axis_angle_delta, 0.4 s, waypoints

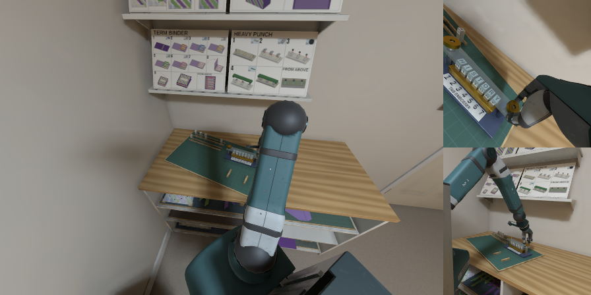R 454 -389 98, 0 0 -100, 69 -72 0, 12, tips 15 30 125, 15 70 126, 6 44 74. Base. Head -30 43. Camera 12 132 770, 63 -36 -69, -50 -87 0

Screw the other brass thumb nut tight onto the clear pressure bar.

position: 0.0 0.0 0.0; rotation: -0.76 0.33 -0.55 0.1; gripper: 0.0; thumb: 0.1 1.2 -0.4; index: 0.2 -1.5 -0.4; middle: 0.0 0.0 -0.5
base: 0.0 0.0 0.0
